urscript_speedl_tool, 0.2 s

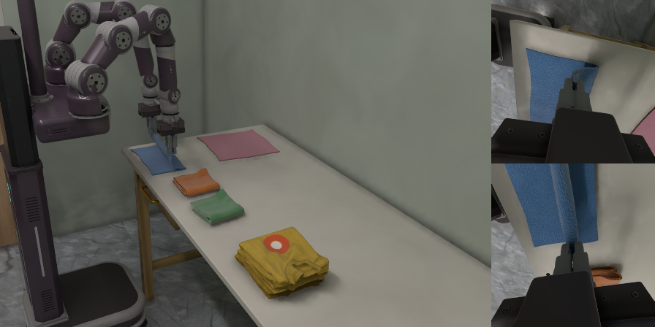R -260 786 1798, 0 100 0, 87 0 50, 7. L -367 788 2000, 0 100 0, 87 0 50, 5. Base. Camera 1648, 1 42 91, 100 -3 0

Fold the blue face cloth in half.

speedl(in_tool([0.000, -0.058, 0.049, 0.00, 0.00, 0.00]), a=5) # right
rq_move(244) # right
speedl(in_tool([0.002, -0.054, 0.049, 0.00, 0.00, 0.00]), a=5) # left
rq_move(250) # left
set_base([0.000, 0.000, 0.00])
